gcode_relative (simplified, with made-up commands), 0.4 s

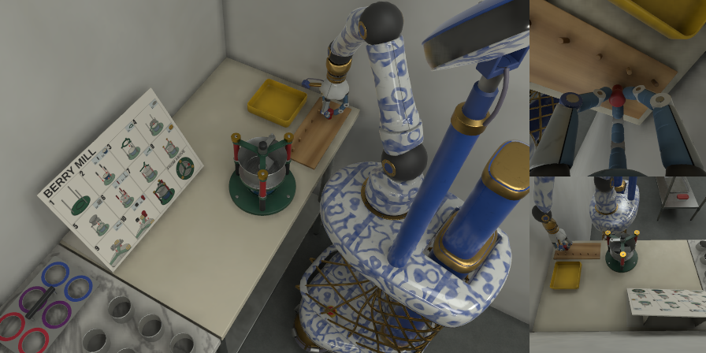R 398 -187 41, 0 0 -100, 12 -99 0, 18, tips 0 -18 146, 15 8 146, -14 8 146. Base. Camera -158 788 1222, 38 -44 -82, -75 -66 1

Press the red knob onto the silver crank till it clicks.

G91 G1 X-0.2 Y40.0 Z21.7 A0.2 B0.1 C6.6 S3.2
M100 (middle) -0.9 -0.3 0.2
